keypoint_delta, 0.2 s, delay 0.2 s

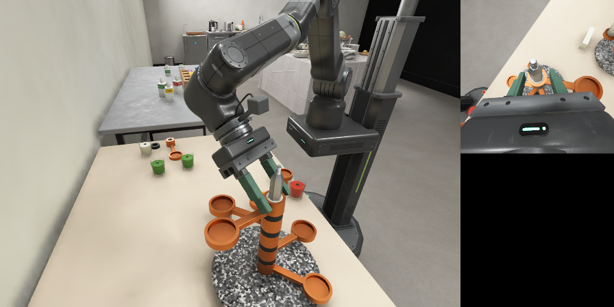R 78 278 312, 52 71 -48, -68 0 -74, 50. Camera 502, 0 51 86, 100 0 0

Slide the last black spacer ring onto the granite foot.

R475477521500504510505503506
